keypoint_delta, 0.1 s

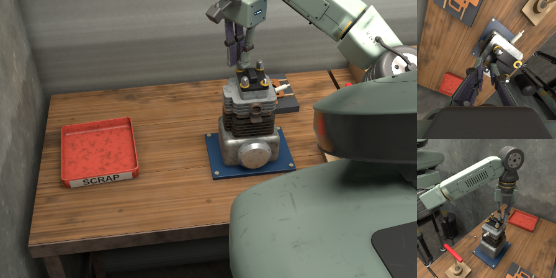R 58 597 930, 0 100 0, 66 0 -75, 13. Base. Camera 846, -1 66 75, 100 2 0

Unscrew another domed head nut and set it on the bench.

R499500501496500484504500515 B500500500
